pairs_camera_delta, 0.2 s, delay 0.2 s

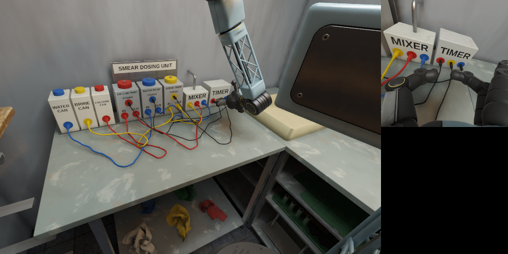R 191 -163 998, -33 -22 92, 90 -37 23, 25, tips 0 -25 158, 30 122 159, 0 23 160, -30 124 157. Camera 1332, 7 -82 -56

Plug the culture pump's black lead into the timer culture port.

position x=+29 y=-7 z=-77 rotation rx=+0.1 ry=-0.2 rz=+0.0 grip=+34 thumb thumb_x=+0 thumb_y=-17 thumb_z=+8 index index_x=+0 index_y=+4 index_z=-4 middle middle_x=+0 middle_y=+17 middle_z=+8 ring ring_x=+0 ring_y=+1 ring_z=+0
